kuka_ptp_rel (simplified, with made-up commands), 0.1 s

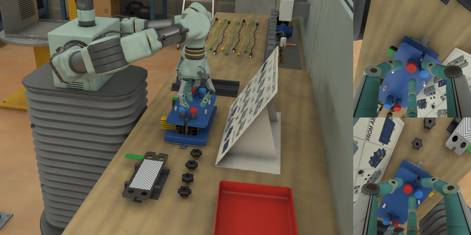R joints 120 45 -103 99 -108 116 14, 481 -253 150, 0 -1 -100, -100 0 0, 44, tips 0 -30 146, 25 15 146, -26 15 146. L joints 98 5 -73 91 -134 138 95, 442 -45 133, 0 1 -100, 52 85 0, 44, tips 0 30 147, 26 -15 146, -26 -15 146. Torso joints 248. Base. Camera 684 -1395 692, -19 87 -46, 97 22 1

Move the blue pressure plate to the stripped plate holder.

R: PTP_REL {A1 -1.26, A2 0.10, A3 0.22, A4 0.98, A5 -0.41, A6 -1.12, A7 1.45}
R: GRIP(43.4)
L: PTP_REL {A1 -0.67, A2 -0.05, A3 -0.20, A4 0.31, A5 -0.33, A6 -0.42, A7 0.44}
L: GRIP(44.0)
